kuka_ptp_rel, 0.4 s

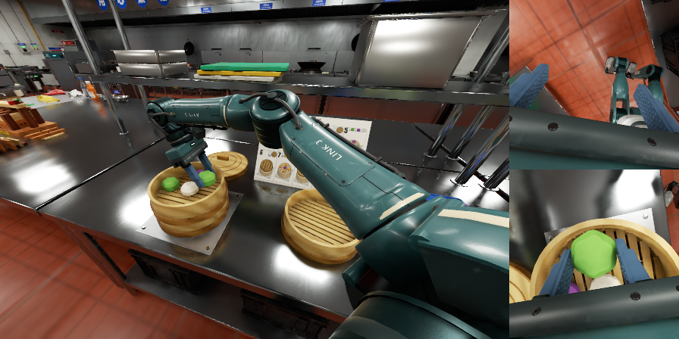R joints 104 7 -114 47 -67 108 -6, 542 -146 968, -31 -27 -91, -65 76 0, 52. L joints -4 135 19 85 136 -103 11, 372 403 1208, 0 0 -100, 0 -100 0, 110. Torso joints 337. Base. Head -32 34. Camera 104 -47 1284, 70 -44 -56, -53 -85 0

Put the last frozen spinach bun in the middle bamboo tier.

R: PTP_REL {A1 -3.25, A2 1.00, A3 -0.87, A4 2.88, A5 -1.74, A6 -4.40, A7 1.52}
R: GRIP(42.8)
